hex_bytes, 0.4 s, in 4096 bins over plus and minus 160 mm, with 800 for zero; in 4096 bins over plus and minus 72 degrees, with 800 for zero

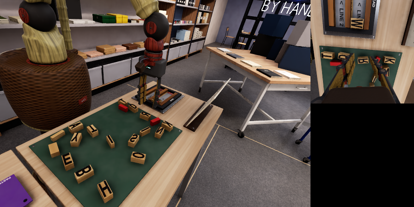R 12 335 548, 1 100 0, 89 0 -46, 47. Base. Camera 411, 6 53 84, 99 -12 0

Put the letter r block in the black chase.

6A68128738038057D9A43800800800
